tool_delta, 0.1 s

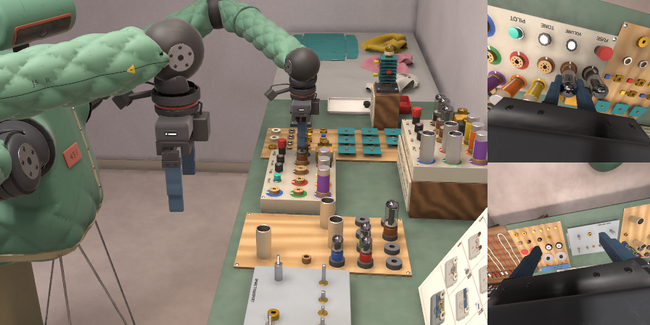R -105 445 880, 0 100 0, 7 0 100, 110. L 138 689 1610, 0 100 0, 16 0 99, 27. Base. Camera 793, -1 42 91, 100 3 0

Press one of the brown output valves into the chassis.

R499500500500500500500 L500500516500501500473 B500500500
